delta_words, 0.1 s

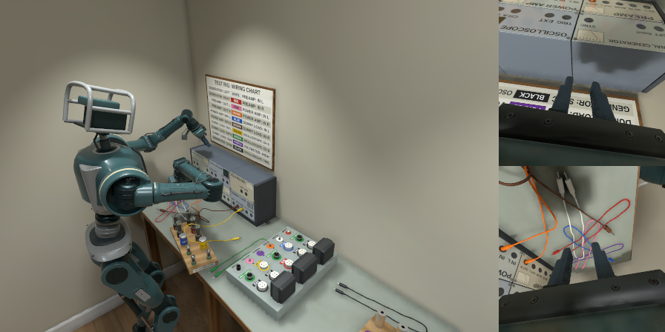R -382 810 1358, -22 91 36, -85 0 -53, 32. L -258 651 1617, 43 87 25, -53 1 85, 29. Base. Camera 1779, -1 44 90, 100 2 0

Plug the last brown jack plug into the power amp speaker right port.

R left 34 down 14 away 16 ccw 9 L right 0
